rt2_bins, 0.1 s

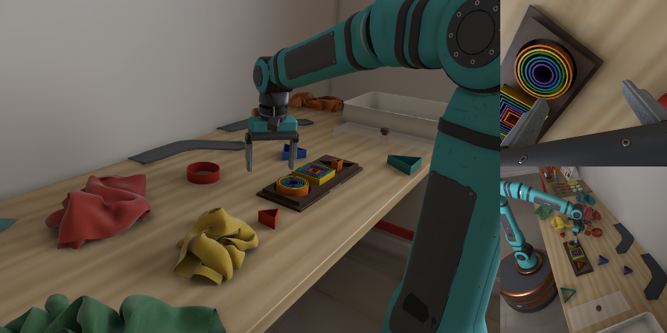R 410 -370 72, 0 0 -100, 87 50 0, 97. Camera 161 527 462, 29 -87 -39, -94 -33 3

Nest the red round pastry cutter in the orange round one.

0 147 127 128 128 128 128 18
